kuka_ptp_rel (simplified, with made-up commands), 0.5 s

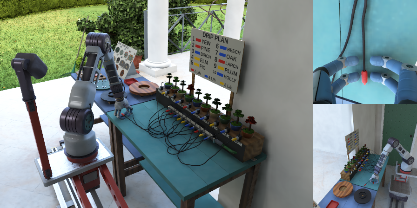R joints 49 39 118 -27 15 -118, 603 -417 0, 2 -21 -98, -9 97 -21, 20, tips 19 -18 130, 18 18 130, -18 18 130, -18 -19 130. Torso joints 408. Base. Camera -830 299 915, 73 -50 -46, -56 -83 0

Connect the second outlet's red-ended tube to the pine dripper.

GRIP(11.1)
SET_thumb({thumb_x 0.0, thumb_y 5.7, thumb_z 0.0})
SET_index({index_x 0.0, index_y -4.5, index_z -0.1})
SET_middle({middle_x 0.0, middle_y -5.0, middle_z 0.2})
SET_ring({ring_x 0.0, ring_y 5.8, ring_z 0.2})
